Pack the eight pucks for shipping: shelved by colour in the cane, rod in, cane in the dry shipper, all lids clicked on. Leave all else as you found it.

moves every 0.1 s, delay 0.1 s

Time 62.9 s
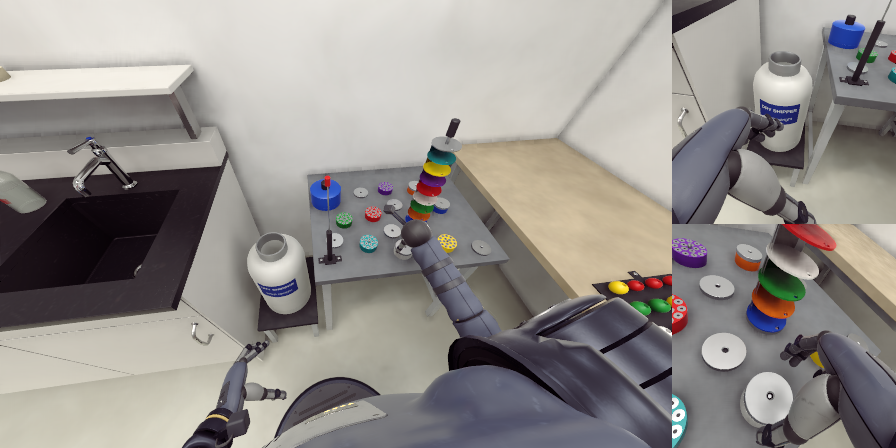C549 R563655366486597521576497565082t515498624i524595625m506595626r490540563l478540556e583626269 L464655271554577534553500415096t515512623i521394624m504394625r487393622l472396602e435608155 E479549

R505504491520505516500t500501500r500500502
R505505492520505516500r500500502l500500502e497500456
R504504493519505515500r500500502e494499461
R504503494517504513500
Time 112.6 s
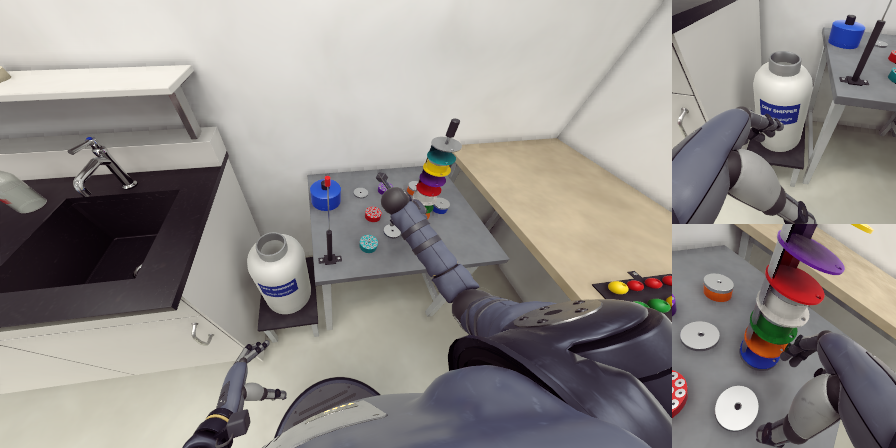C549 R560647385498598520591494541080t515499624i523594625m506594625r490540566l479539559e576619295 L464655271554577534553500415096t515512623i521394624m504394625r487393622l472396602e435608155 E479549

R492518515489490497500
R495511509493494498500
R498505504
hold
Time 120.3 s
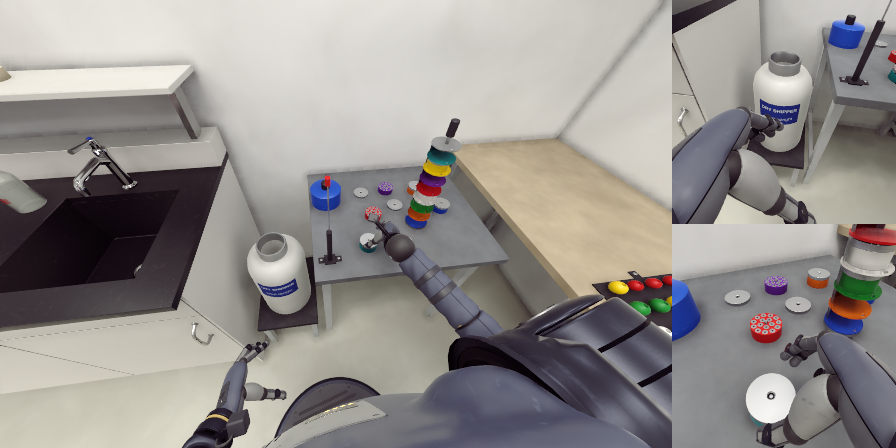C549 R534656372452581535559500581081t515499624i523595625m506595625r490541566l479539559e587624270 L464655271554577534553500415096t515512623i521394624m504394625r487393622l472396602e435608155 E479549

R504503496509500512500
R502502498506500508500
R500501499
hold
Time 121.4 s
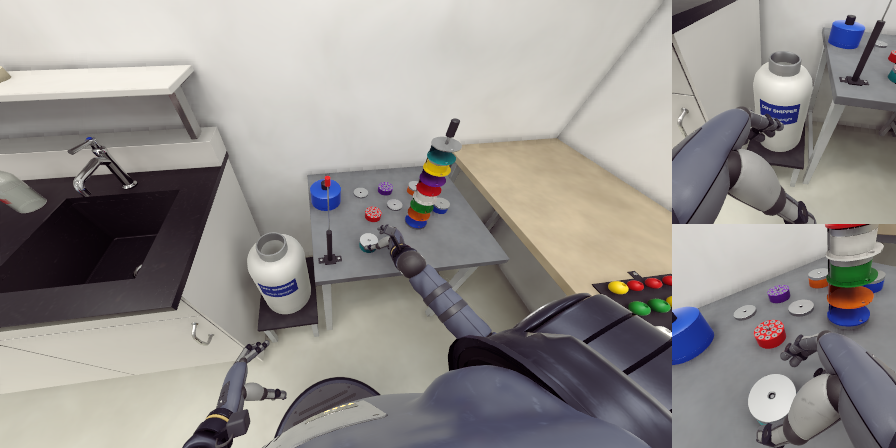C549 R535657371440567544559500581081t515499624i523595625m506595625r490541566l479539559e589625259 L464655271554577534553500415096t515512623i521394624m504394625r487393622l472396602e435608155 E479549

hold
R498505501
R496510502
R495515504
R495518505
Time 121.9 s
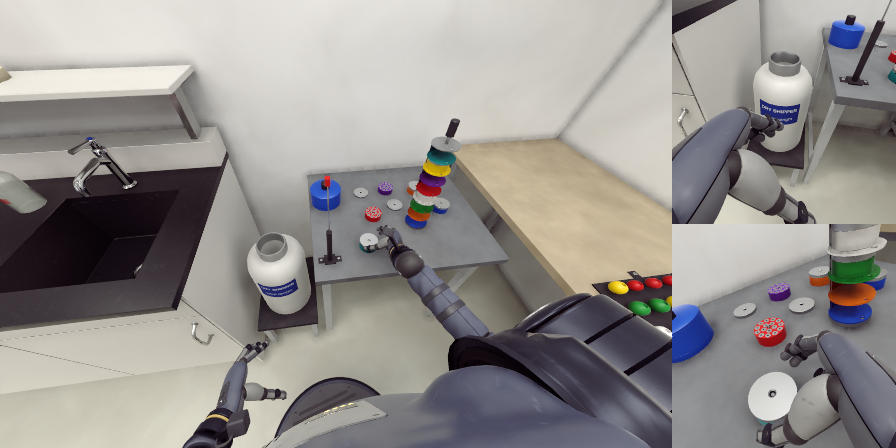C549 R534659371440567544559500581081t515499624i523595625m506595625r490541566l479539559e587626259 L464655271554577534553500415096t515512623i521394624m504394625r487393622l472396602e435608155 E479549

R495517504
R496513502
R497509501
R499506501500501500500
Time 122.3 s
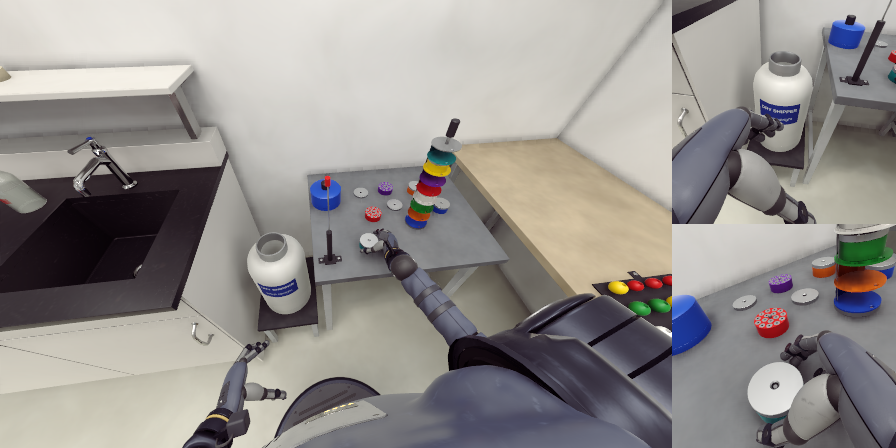C549 R532666373440567544559500581081t515499624i523595625m506595625r490541566l479539559e583627260 L464655271554577534553500415096t515512623i521394624m504394625r487393622l472396602e435608155 E479549

hold
hold
R500500500
Rt500510500i500491500m500492500
Rt500513500i500487500m500488500
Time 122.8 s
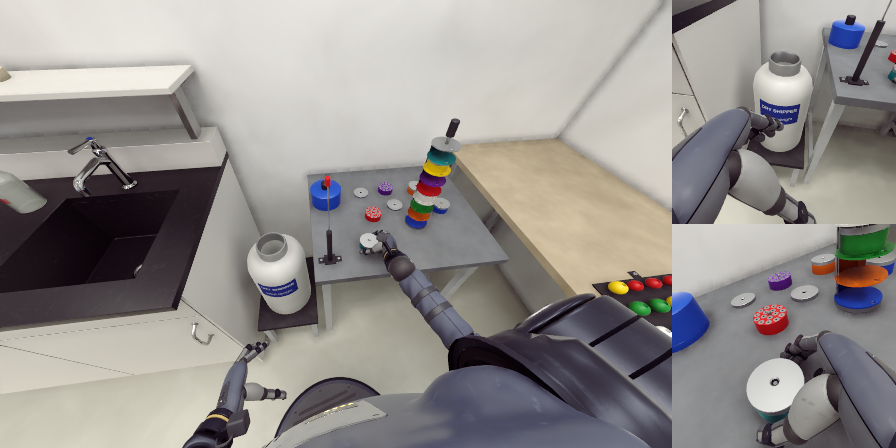C549 R532667373440567544560500580081t515499624i523595625m506595625r490541566l479539559e581628260 L464655271554577534553500415096t515512623i521394624m504394625r487393622l472396602e435608155 E479549

Rt500513500i500488500m500488500
Rt500506500i500488500m500488500
Ri500498500m500499499
Rt501514500i500495500m500496499r500500498l500501498
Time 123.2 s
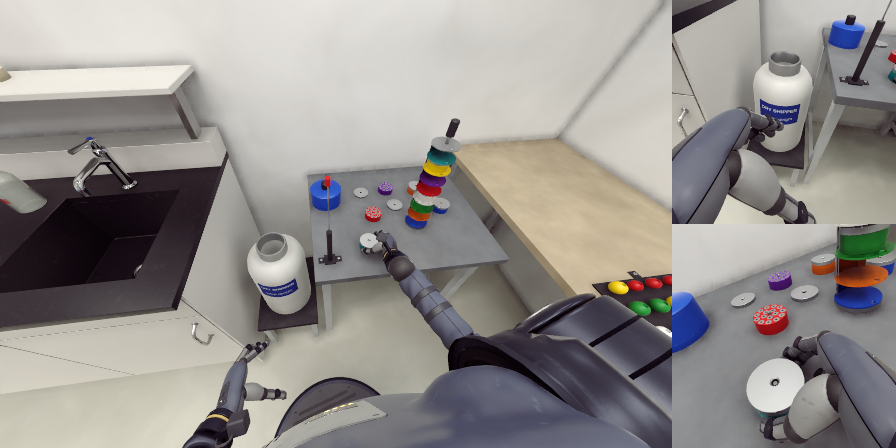C549 R532667373440567544560500580062t515507624i524584625m506584626r490541566l479539559e581628260 L464655271554577534553500415096t515512623i521394624m504394625r487393622l472396602e435608155 E479549

Rt501525497i499492499m500493498r500500497l501500497
Rt501526497i499489499m500490498l501500497
R500497500t501525497i499487499m500488498r500500497l501501497
R500492500r500500497l501501498
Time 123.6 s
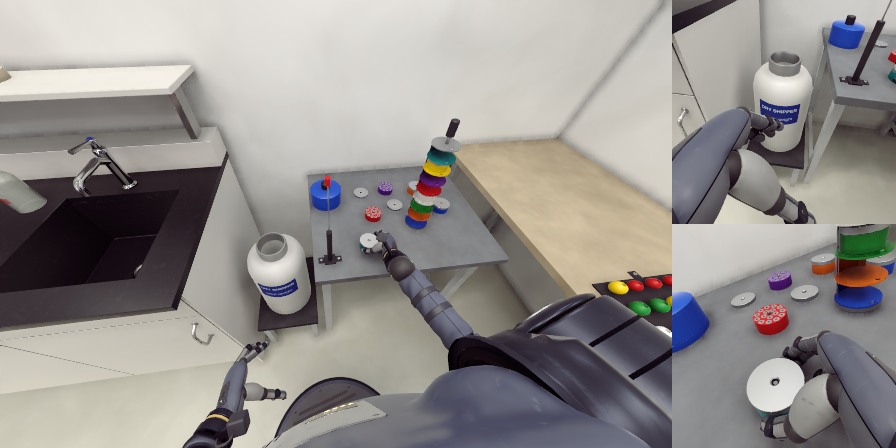C549 R532667373440567544560500580061t515509624i524584625m506585625r490540563l479539557e581628260 L464655271554577534553500415096t515512623i521394624m504394625r487393622l472396602e435608155 E479549

R501483500t502524497l500500498e510496503
R503474500500501500500r500500497l500500498
R509467500500503500500
R516463500500505500500t503525497r500501497l500501498
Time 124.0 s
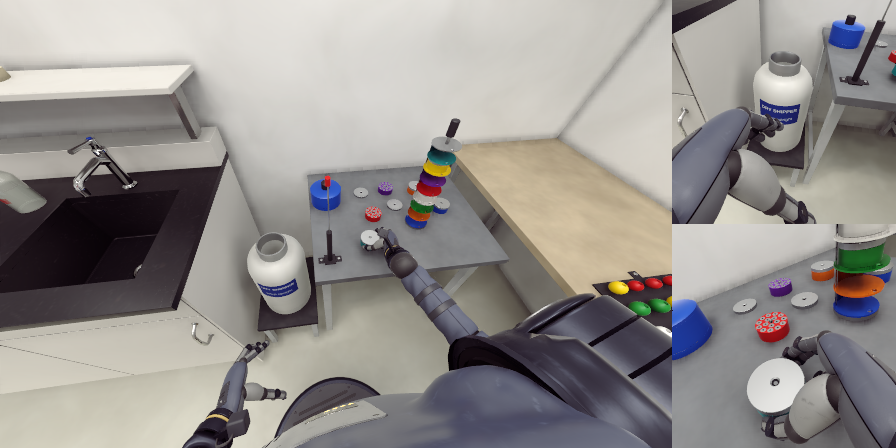C549 R532661373441567545560500580060t514509624i524584625m506585625r490540560l479540554e584627261 L464655271554577534553500415096t515512623i521394624m504394625r487393622l472396602e435608155 E479549

R524461500500508500500
R529460499500510500500e511495499
R532459499500512500500t504525497r500501499l500501499e511495500
R533459500500512500500e509495502
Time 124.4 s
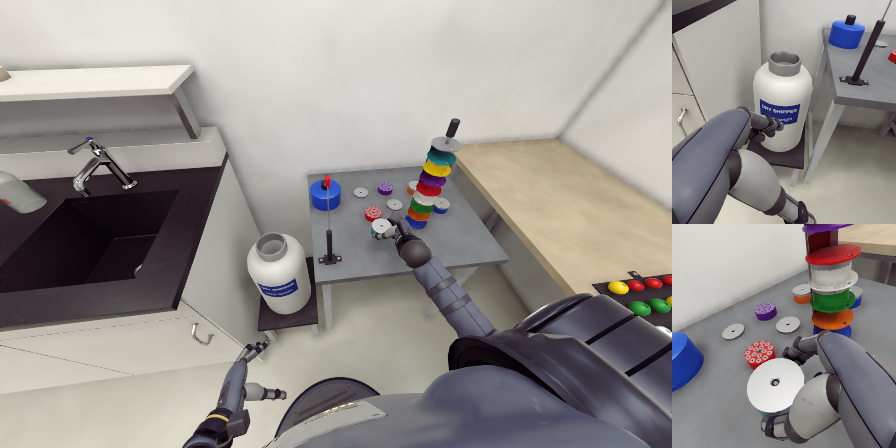C549 R542645373446567551569500573060t514509624i524584625m506585625r490541557l478540552e589625260 L464655271554577534553500415096t515512623i521394624m504394625r487393622l472396602e435608155 E479549

R534459500500512500500e508496505
R534458500500512500500r499501499e508496508
R533458500500512500500e507495511
R533459500500512500500e507494514
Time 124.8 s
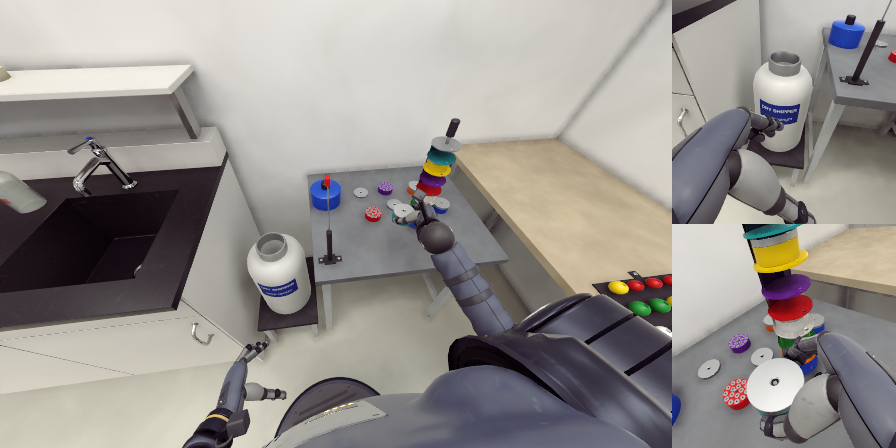C549 R557627374456567560581500559060t515509624i524584625m506584625r490542557l478541551e592623262 L464655271554577534553500415096t515512623i521394624m504394625r487393622l472396602e435608155 E479549

R534459500500512500500e507494517
R533459500500512500500e507493520
R533458500500512500500e507491522
R533459500500512500500e507489524
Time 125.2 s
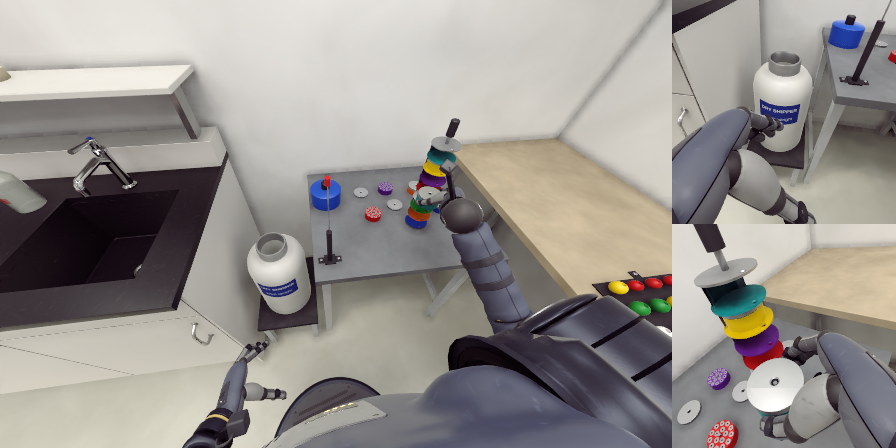C549 R572609374467567567590501544060t515509624i524584625m506584625r489543556l478541551e595620269 L464655271554577534553500415096t515512623i521394624m504394625r487393622l472396602e435608155 E479549

R530462502500511499500e507488526
R525467505500510499500e507488526
R518475510500507500500
R508485515500504500500
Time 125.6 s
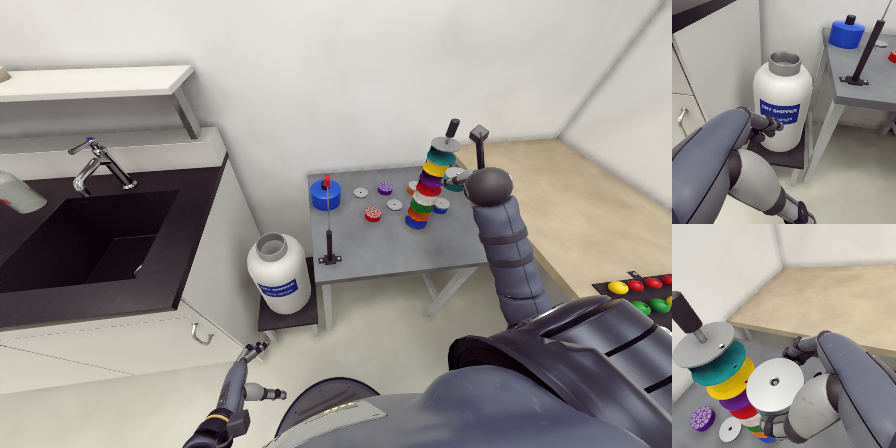C549 R585593376479567571596500528060t515509624i524584625m506584625r489543556l478541551e598615280 L464655271554577534553500415096t515512623i521394624m504394625r487393622l472396602e435608155 E479549

R501493516500502500500
R498497513
R498498507
R499499502
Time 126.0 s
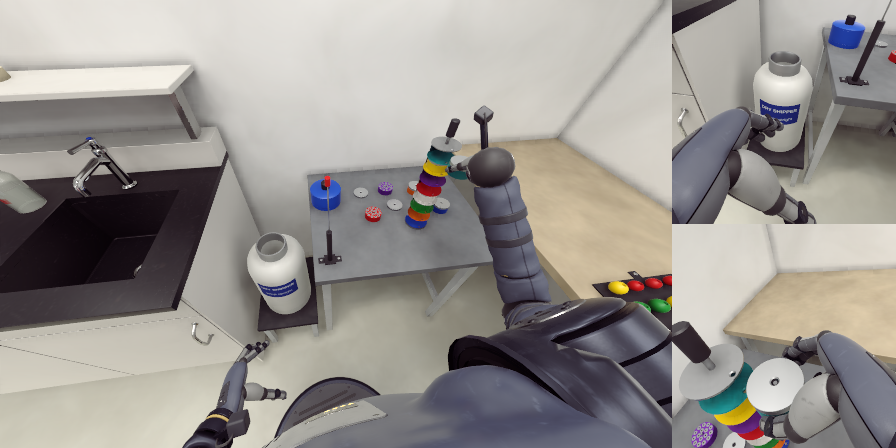C549 R587589382481567572597501525060t516509624i524584625m506584625r489543556l478541551e597612287 L464655271554577534553500415096t515512623i521394624m504394625r487393622l472396602e435608155 E479549

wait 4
R500499499
hold
hold
hold
R500499499501500500500
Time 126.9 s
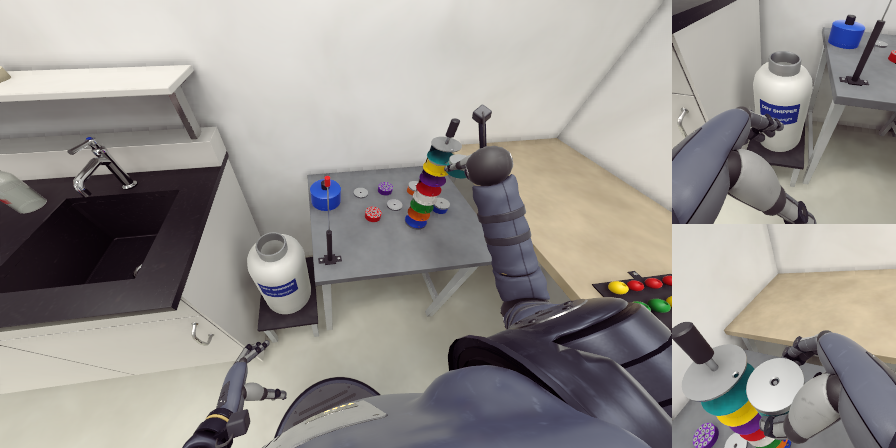C549 R587589382481567572597501525060t516509624i524584625m506584625r489543556l478541551e597612288 L464655271554577534553500415096t515512623i521394624m504394625r487393622l472396602e435608155 E479549

R500499499502500499500
R500499501
R499499504
R498499509
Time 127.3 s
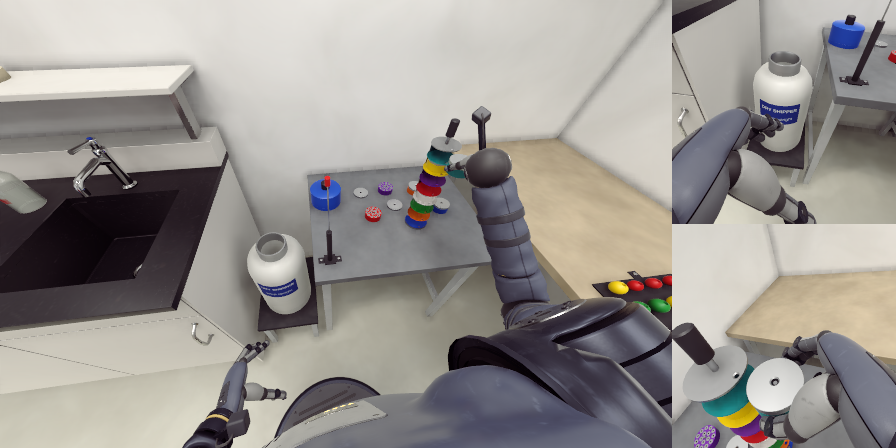C549 R587589383482566573597499525060t515509624i524584625m506584625r489543556l478541551e597612287 L464655271554577534553500415096t515512623i521394624m504394625r487393622l472396602e435608155 E479549

R497499513
R496500517t501525497e498495513
R495499519e497494515
R495499519e495494514
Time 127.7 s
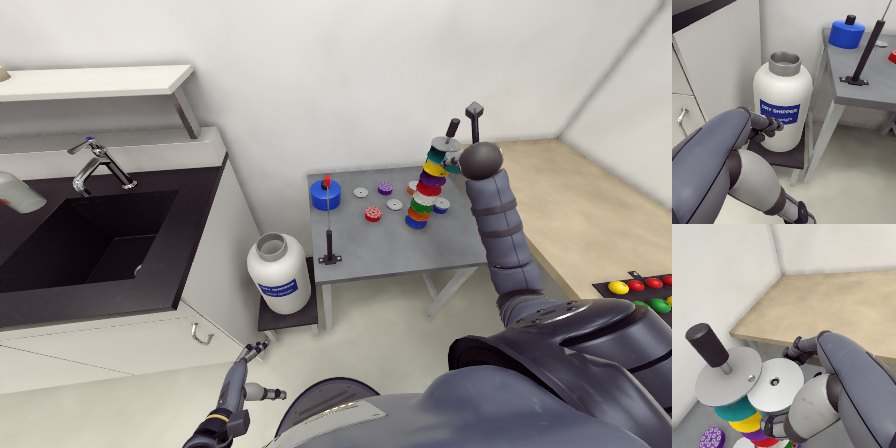C549 R586589389482566573597499525060t515509624i524584625m506584625r489543556l478541551e596611291 L464655271554577534553500415096t515512623i521394624m504394625r487393622l472396602e435608155 E479549

R496499516e495495512
R497500511e496497508
R498500507t502519498i499490499m499491499e497499505
Rt501506500i500497500m500497500e499500502
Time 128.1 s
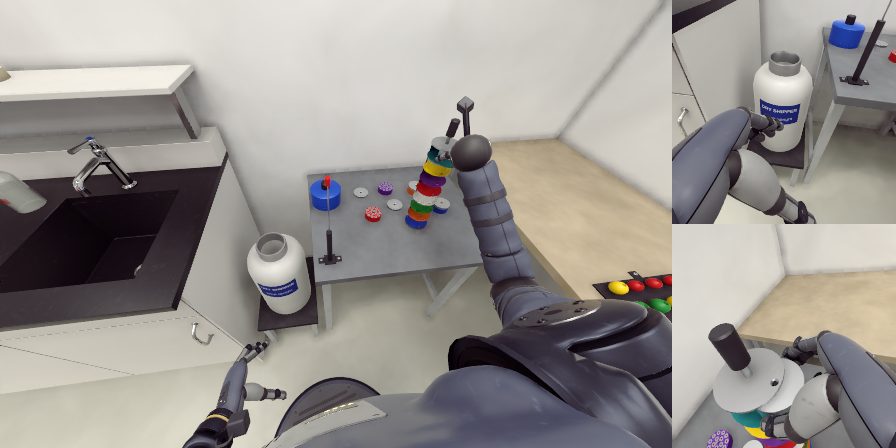C549 R584590396482566573597499524060t514509624i524584625m506584625r489543556l478541551e594609296 L464655271554577534553500415096t515512623i521394624m504394625r487393622l472396602e435608155 E479549

R499500500t500499500i500501500m500501500
Rt500498500i500502500m501502500
Rt500497500i500503500m500503500
Rt500497500i500503500m500503500
hold
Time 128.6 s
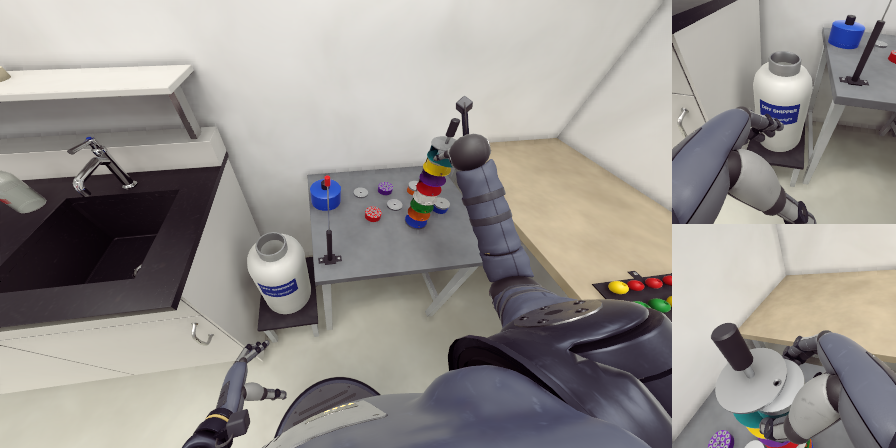C549 R584589396482566573597499525067t515506624i524587625m506587625r489543556l478541551e594609297 L464655271554577534553500415096t515512623i521394624m504394625r487393622l472396602e435608155 E479549

Rr500499502l500499502
Rr500498506l501498505
Rr501498506l500499504
R500500499t500501500r500500502
R502500494502500501500r500500502l500500502
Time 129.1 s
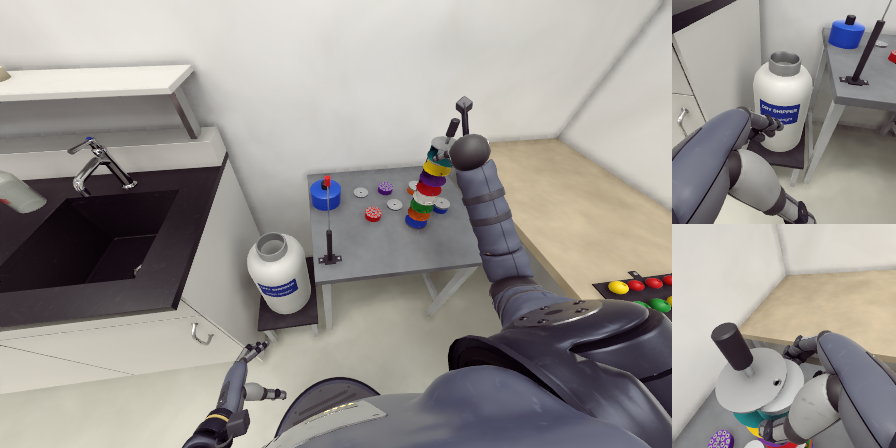C549 R584590396482566573597499525070t515504624i524589625m506589625r490541561l478540555e594609297 L464655271554577534553500415096t515512623i521394624m504394625r487393622l472396602e435608155 E479549

R504500487504500501500t501504500i500496500m500496500r500500504l501499504
R505501483505501501500t500512500i500488500m500488500
R505500483507500502500m500488500
R504501487507500502500t500504500i500498500m500499500
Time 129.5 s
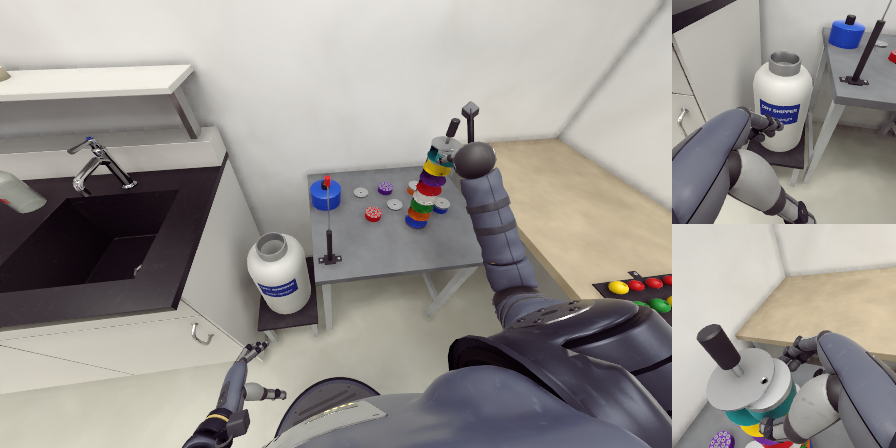C549 R585590392481562576597500524061t515509624i524584625m506584626r490540565l479539559e595612292 L464655271554577534553500415096t515512623i521394624m504394625r487393622l472396602e435608155 E479549

R502501492507500502500t501511499i500495500m500496499r500500498l500500498e502507483
R501500496505500501500t502519497i499491499m500491498r500500497l501500497e501504488
R501500499503500501500t500501500i500497500m500496500r500500501l500500501e499503493
R500500502t499494501r500500502l500500502e499501499
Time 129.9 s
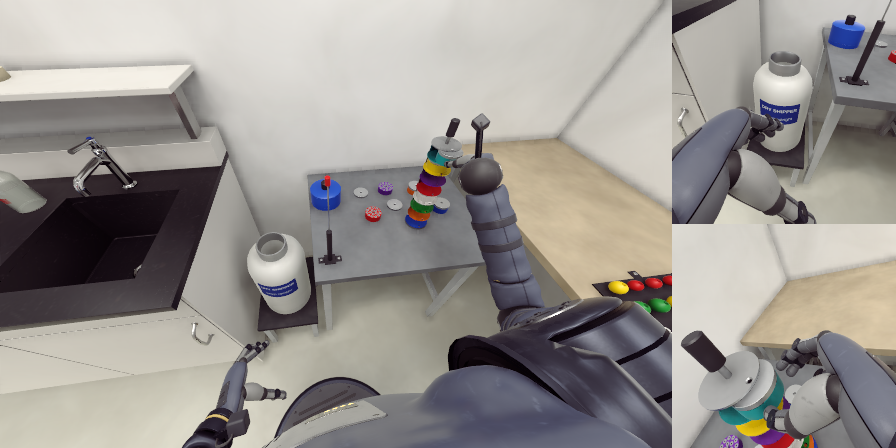C549 R586590388480554581597500524038t516523624i523575625m506576625r490541564l479539558e595615284 L464655271554577534553500415096t515512623i521394624m504394625r487393622l472396602e435608155 E479549

R498501504501500500500t499490501l500500502
R497500508
R497500511t500499500
R497500513
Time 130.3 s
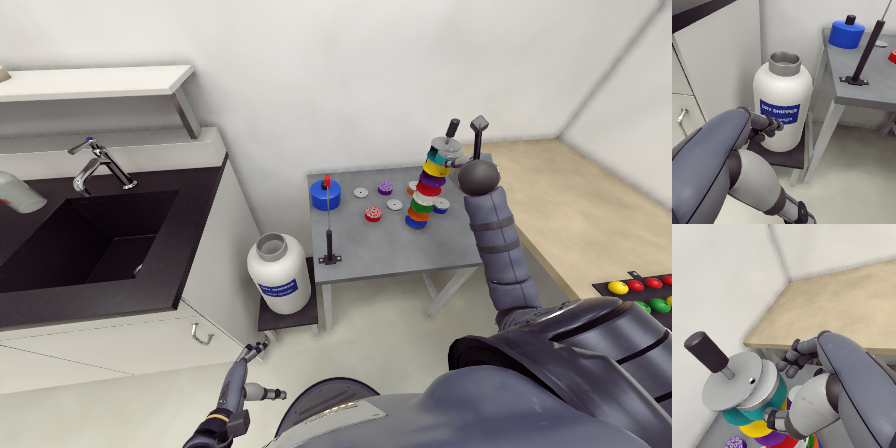C549 R586590390479553582597500524044t515517624i524576625m506576625r490541566l479539560e594615285 L464655271554577534553500415096t515512623i521394624m504394625r487393622l472396602e435608155 E479549

R497500513
R497500511
R498500509t501501500
R499500506
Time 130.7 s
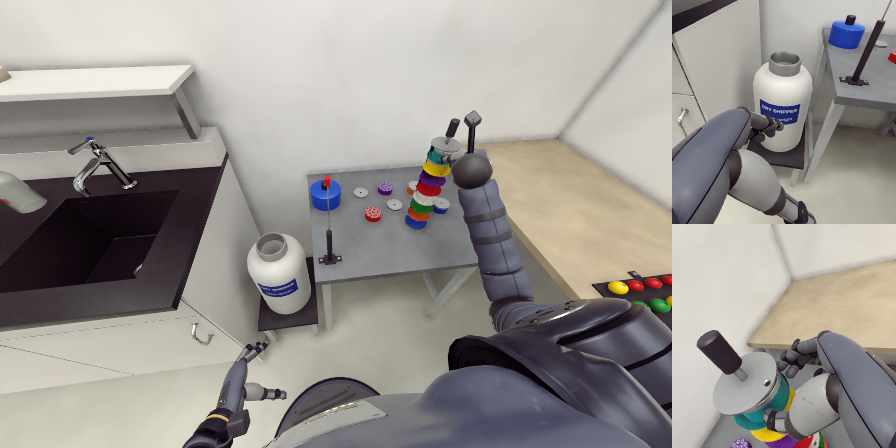C549 R585590395479553582597500524045t515517624i524576625m506576625r490541566l479539560e593615289 L464655271554577534553500415096t515512623i521394624m504394625r487393622l472396602e435608155 E479549

R499500504
hold
Rt501501500
hold
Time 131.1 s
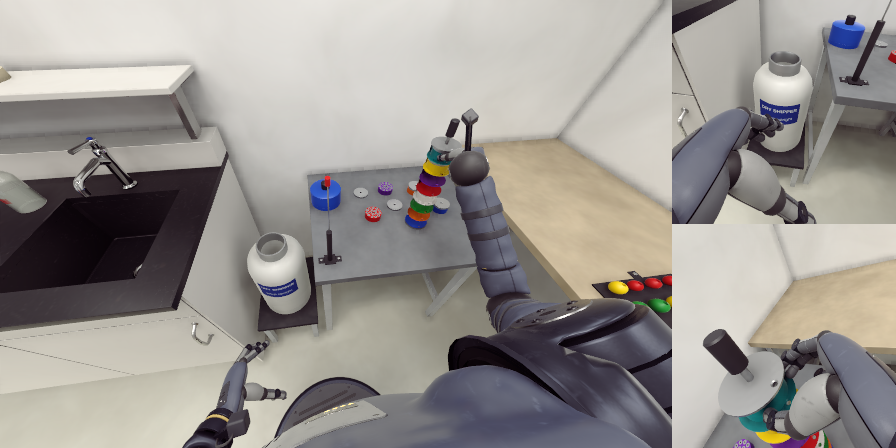C549 R584590397479553582597500524045t515517624i524577625m506576625r490541566l479539560e592614291 L464655271554577534553500415096t515512623i521394624m504394625r487393622l472396602e435608155 E479549

Rt501502500
hold
R501500495
R502500489t500501500e506501492
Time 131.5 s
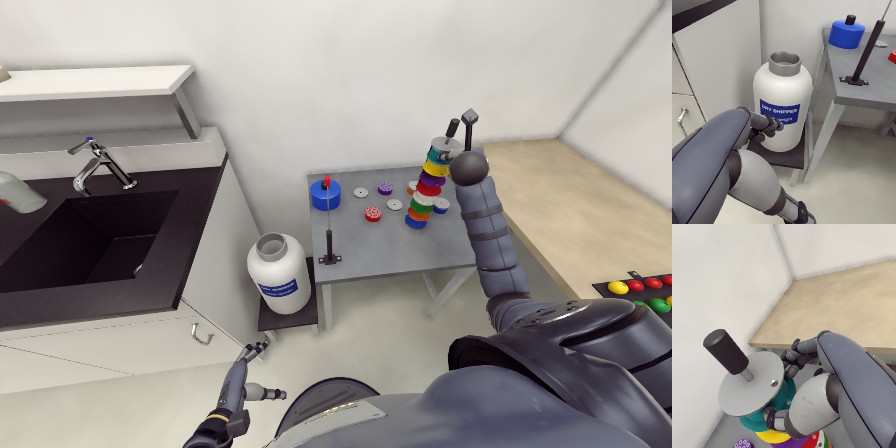C549 R584590396479553582597500524044t516518624i524577625m506576625r490541566l479539560e592614291 L464655271554577534553500415096t515512623i521394624m504394625r487393622l472396602e435608155 E479549

R501500480t499500500e507503486
R497499474t499499500e504505483
R485500470e498508484
R474500468e494509487
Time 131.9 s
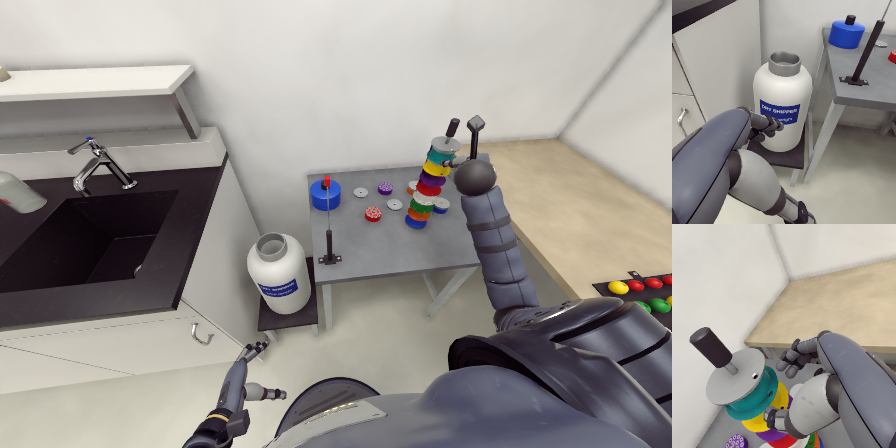C549 R583590387479553583597500524043t515518624i524576625m506576625r490541566l479539560e594616285 L464655271554577534553500415096t515512623i521394624m504394625r487393622l472396602e435608155 E479549

R468500469e491509490
R468500471e489508494
R475500478e491506496
R484500486
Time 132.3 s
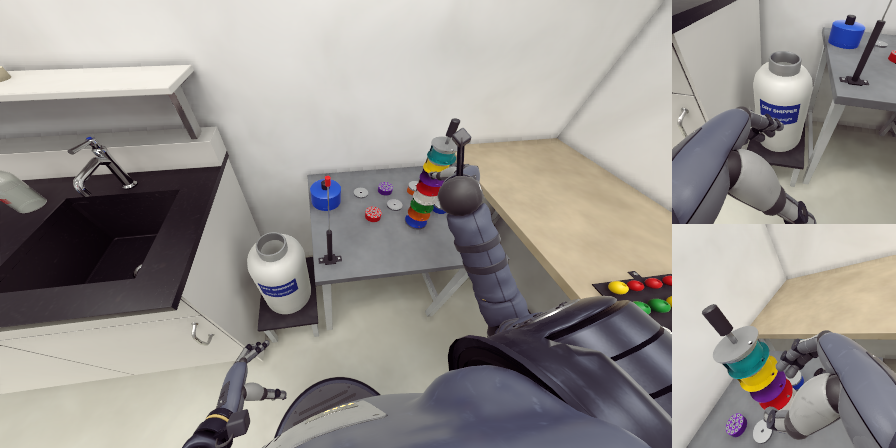C549 R571590374479552583597500524044t515518624i524576625m506576625r490541566l479539560e591620280 L464655271554577534553500415096t515512623i521394624m504394625r487393622l472396602e435608155 E479549

R492500494
hold
hold
R500500500
B501500501
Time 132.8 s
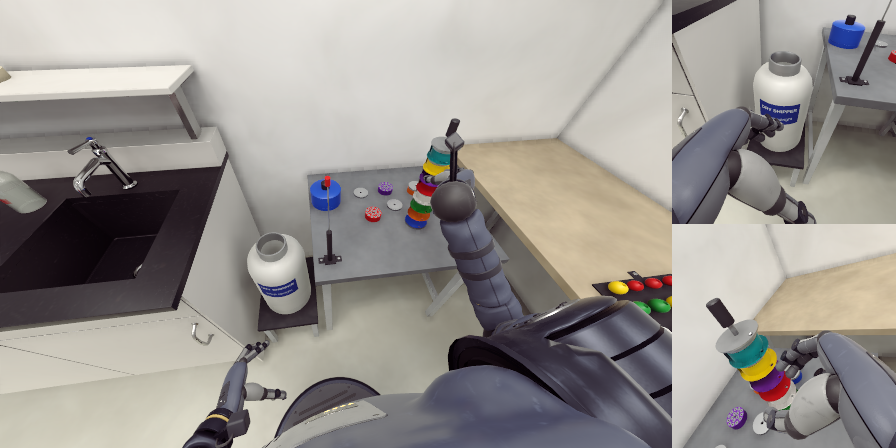C549 R568590372479553582597500524044t515518624i524576625m506576625r490541566l479539560e589621280 L464655271554577534553500415096t515512623i521394624m504394625r487393622l472396602e435608155 E479549

B509500506
B523500516
B538501528
R496503506 B550502537
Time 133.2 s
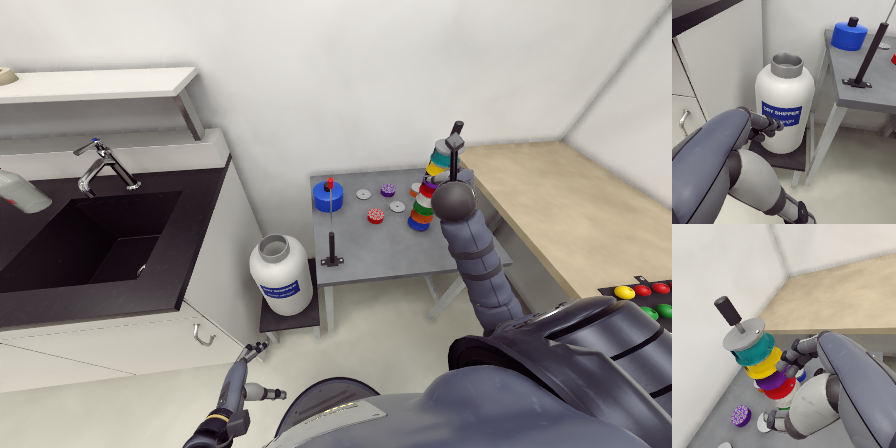C549 R568589372479552583597500524044t515518624i524576625m506576625r490541566l479539560e588621281 L464655272554577535553501416096t515512623i521394624m504394625r487393622l472396602e434608157 E479549

B555502539
B554502537
B547501532
R501498497 B536501525
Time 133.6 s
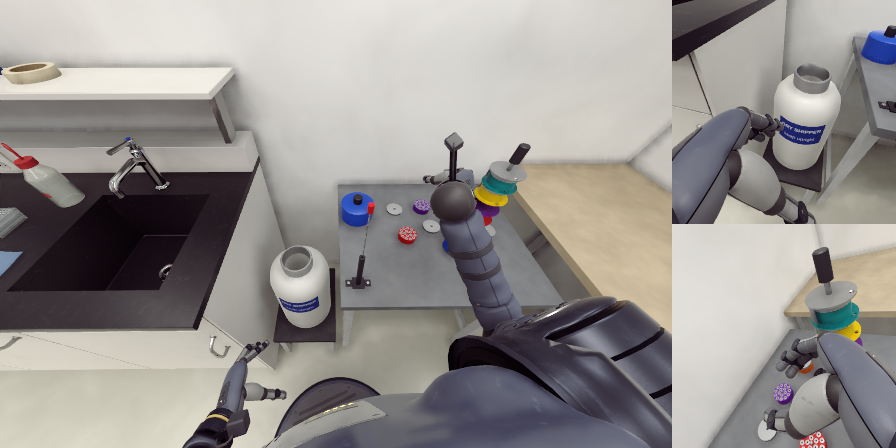C549 R568590371479553582597500524044t515518624i524576625m506576625r490541566l479539560e589621279 L464655271554577534553500415096t515512623i521394624m504394625r487393622l472396602e436608154 E479549

B520500514
R502498497
R503498495
hold
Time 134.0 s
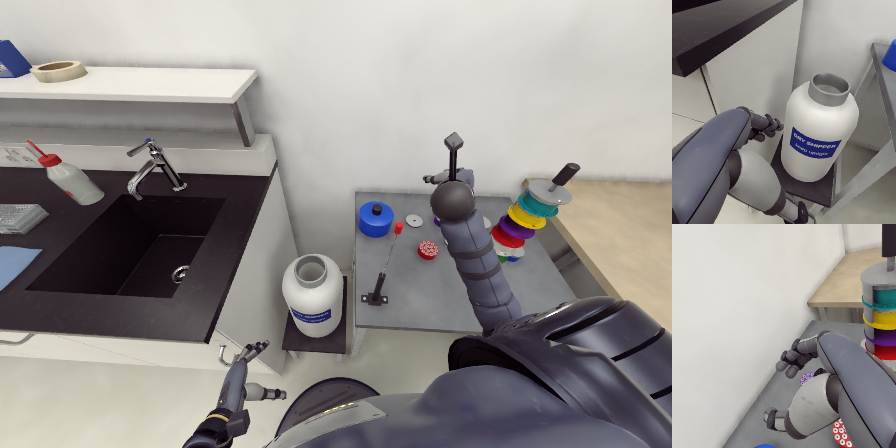C549 R568590371480553582597500524044t515518624i524576625m506576625r490541566l479539560e589621279 L464655271554577534553499415096t515512623i521394624m504394625r487393622l472396602e436608154 E479549

hold
hold
hold
hold
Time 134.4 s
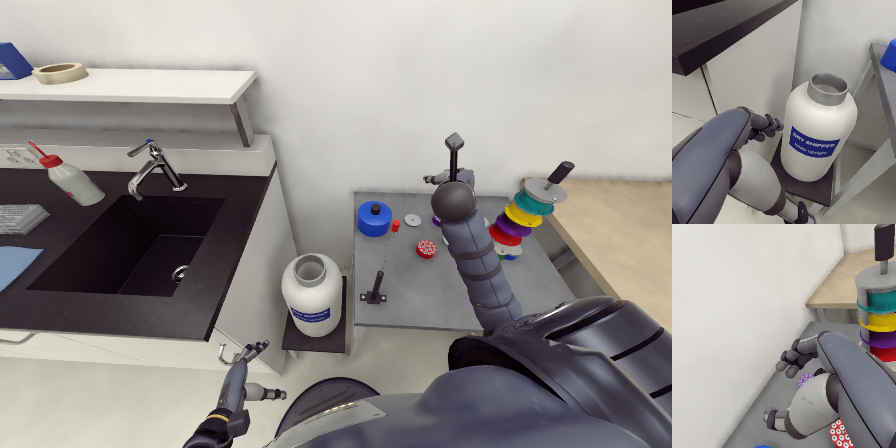C549 R568590371479553582597500524044t515518624i524576625m506576625r490541566l479539560e589621279 L464655271554577534553500415096t515512623i521394624m504394625r487393622l472396602e435608155 E479549

hold
R504506501497500499500t500492500i500508500m500508500
R509514503494499498500t500483500i500516500m500517500
R517524504489499496500t500483500i500516500m500517500
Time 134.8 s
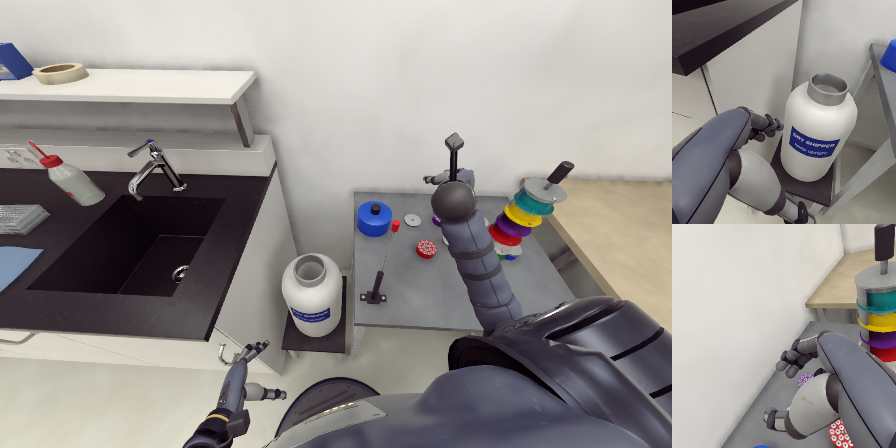C549 R569591372480554582597500524047t515516624i524578626m506577625r490541566l479539560e589621280 L464655271554577534553500415096t515512623i521394624m504394625r487393622l472396602e435608156 E479549

R523532505485499495500e514493495
R526537505482499495500e516492496
R527539506481499494500e515491498
R527540507481498494500e514491500
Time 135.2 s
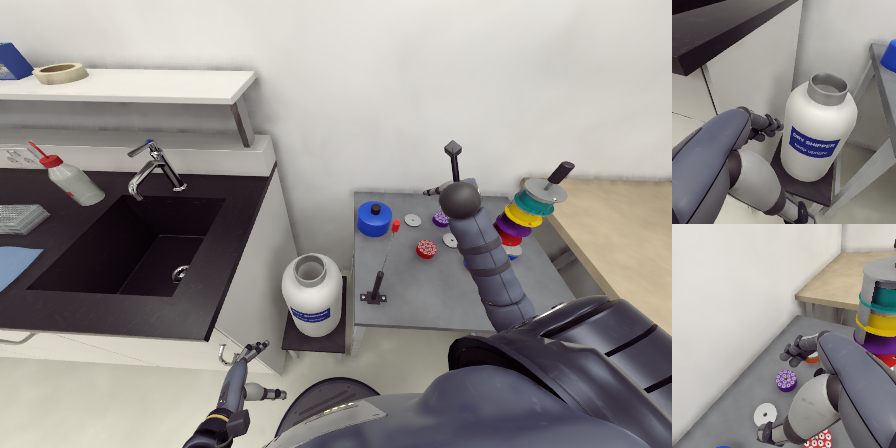C549 R577604373482571568596499526079t515500625i524594626m506594625r490541566l479539560e594619277 L464655271554577534553500415096t515512623i521394624m504394625r487393622l472396602e435608156 E479549

R527540507482498494500e512491502
R527540506482498494500e511492504
R527540506482498494500e509491506
R526540507483497494500e508491508
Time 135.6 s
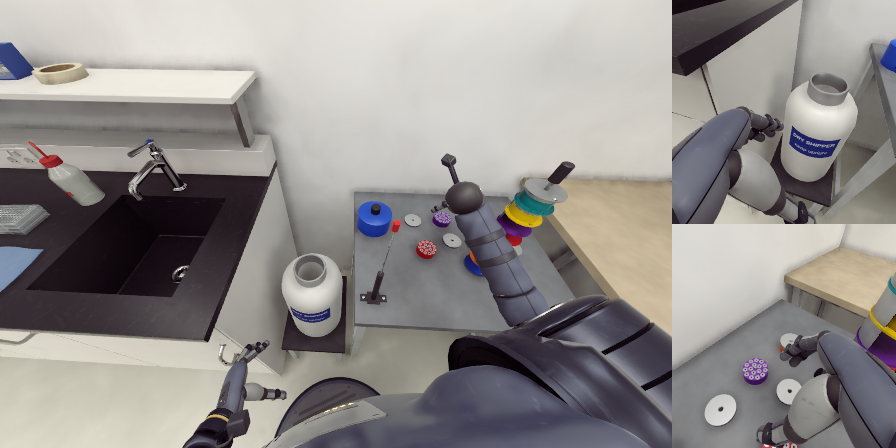C549 R590623376488588546595497530080t515499624i524594626m506594625r490541566l479539560e600615278 L464655271554577534553500415096t515512623i521394624m504394625r487393622l472396602e435608155 E479549

R526539507484497494500
R526540507483497495500
R526540507484497495500
R524537506486497495500
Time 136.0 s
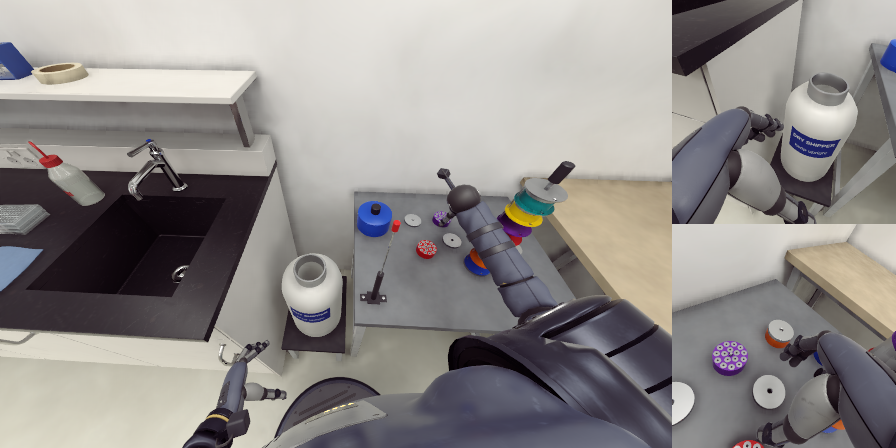C549 R601640378495598521594497535080t515499624i524594626m506594625r490541566l479539560e602611282 L464655271554577534553500415096t515512623i521394624m504394625r487393622l472396602e435608155 E479549

R521531505488497495500
R515522504491498497500
R508513502494499498500
R503505501
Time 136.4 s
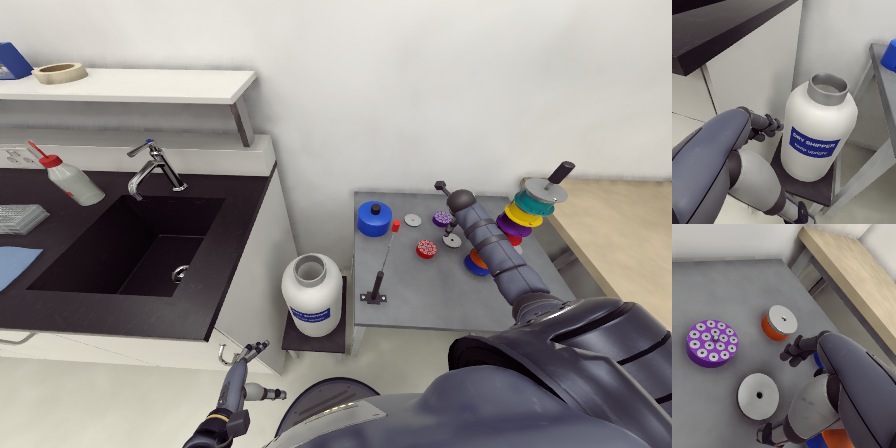C549 R610654379501600503592498539080t515499624i524594626m506594625r490541566l479539560e601609288 L464655271554577534553500415096t515512623i521394624m504394625r487393622l472396602e435608155 E479549

hold
R500500500
hold
hold
hold
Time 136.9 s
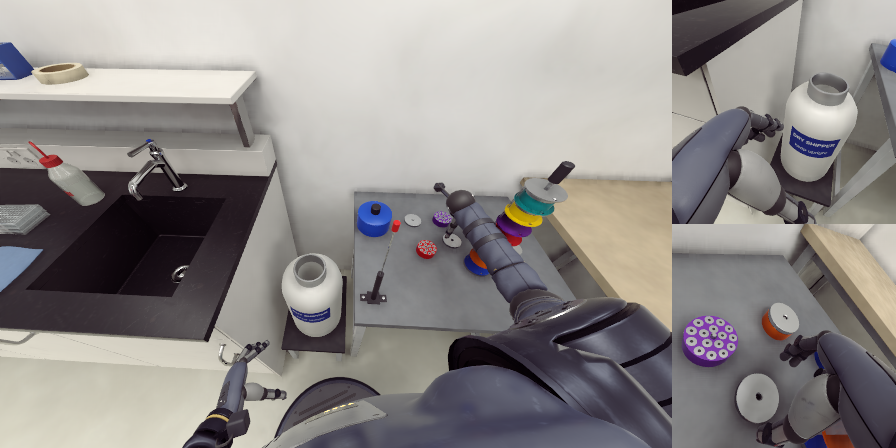C549 R611656380502600501592498539080t515499624i524594626m506594625r490541566l479539560e601609289 L464655271554577534553500415096t515512623i521394624m504394625r487393622l472396602e435608155 E479549

R500504499
R500509500
R500515500
R499518501
R500518500e498502500
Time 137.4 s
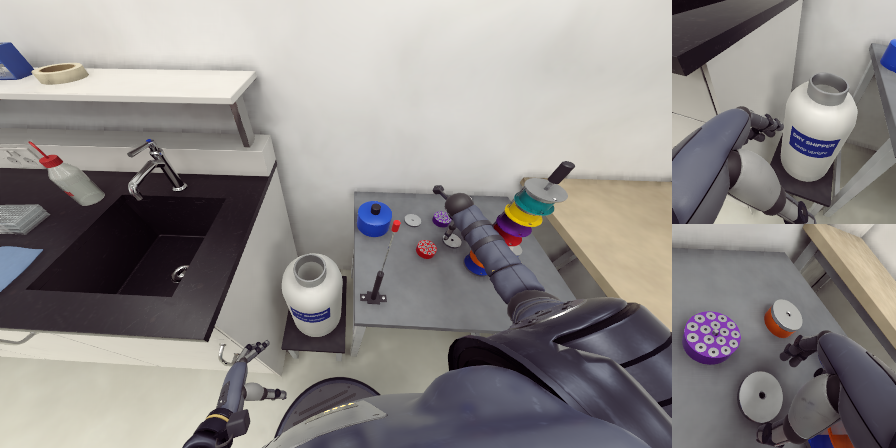C549 R611660380502600501592498539080t515499624i524594626m506594625r490541566l479539560e600610289 L464655271554577534553500415096t515512623i521394624m504394625r487393622l472396602e435608155 E479549

R500516500
R500513500
R499511500
R500508500
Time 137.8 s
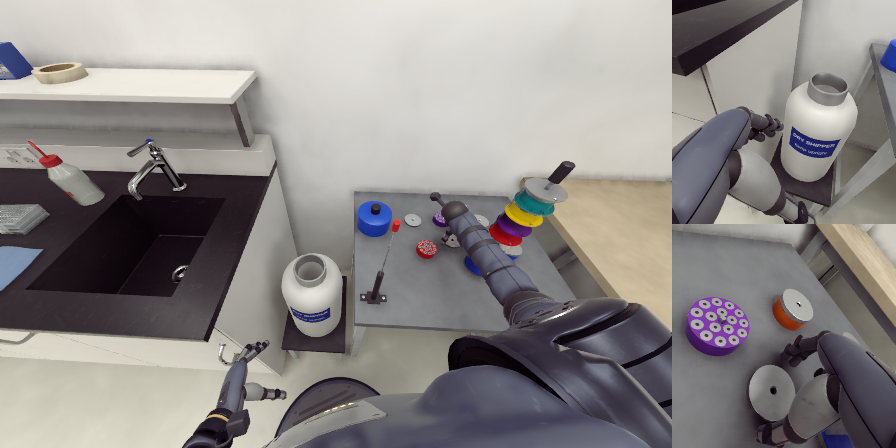C549 R611667380502600501592498539080t515499624i524594626m506594625r490541566l479539560e598611289 L464655271554577534553500415096t515512623i521394624m504394625r487393622l472396602e435608155 E479549

R500506500
hold
hold
Rt501504500i500497500m500496500
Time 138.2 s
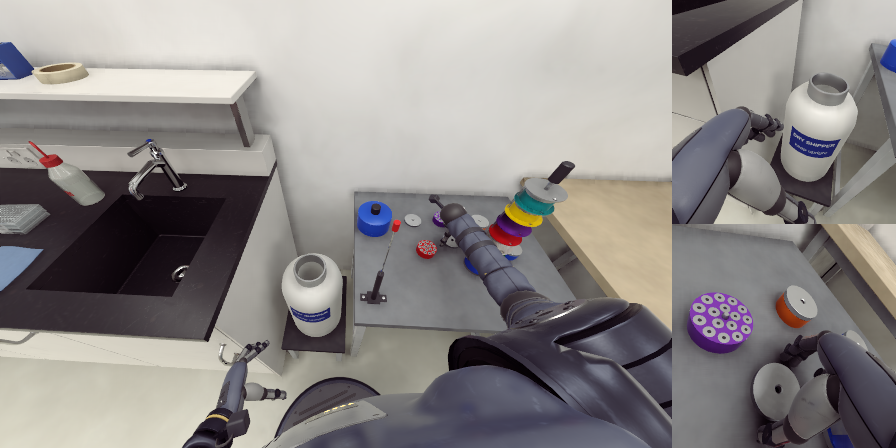C549 R611669380501600501592498539081t514499624i524594626m506594625r490541566l479539560e597611290 L464655271554577534553500415096t515512623i521394624m504394625r487393622l472396602e435608156 E479549

Rt501512500i500489500m500488500
Ri500489500
Rt500513500i500489500m500488500
Rt500513500i500502500m500489500
Rt500505501i500499500m500499500
